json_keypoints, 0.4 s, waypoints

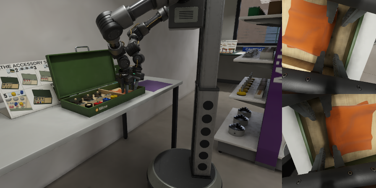R 369 0 46, 20 7 -98, 88 -46 14, 20. L 410 81 47, 6 -21 -98, -88 45 -15, 23. Base. Camera 122 1201 391, 15 -94 -30, -99 -15 -2
{"right": {"points": [344.7, -9.2, 163.8, 350.9, 8.7, 43.6, 386.2, -9.7, 49.4]}, "left": {"points": [403.5, 105.5, 164.2, 391.8, 90.4, 43.8, 429.2, 71.1, 50.2]}, "base": [0.0, 0.0, 0.000]}

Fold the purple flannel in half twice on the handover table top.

{"right": {"points": [353.5, -13.8, 206.0, 347.5, 11.0, 85.4, 397.2, -14.9, 90.7]}, "left": {"points": [411.7, 101.1, 206.5, 388.7, 91.8, 85.7, 438.7, 65.9, 91.4]}}
